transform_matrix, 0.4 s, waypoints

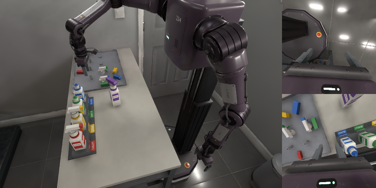R 561 -292 1040, 0 0 -100, 24 97 0, 42. L -59 280 568, -1 0 -100, 0 100 0, 110. Base. Camera 453 595 1625, -20 -70 -69, -96 28 0
right matrix: -0.971 0.240 -0.002 0.561 0.240 0.971 0.003 -0.292 0.002 0.003 -1.000 1.040; gripper: 0.042
left matrix: -1.000 0.000 -0.013 -0.059 0.001 1.000 -0.002 0.280 0.013 -0.002 -1.000 0.568; gripper: 0.110
base: 0.000 0.000 0.000

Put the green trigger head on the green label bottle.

right matrix: -0.995 0.100 -0.002 0.512 0.100 0.995 0.007 -0.416 0.003 0.007 -1.000 0.998
left matrix: -1.000 0.000 -0.013 -0.059 0.001 1.000 -0.004 0.280 0.013 -0.004 -1.000 0.568
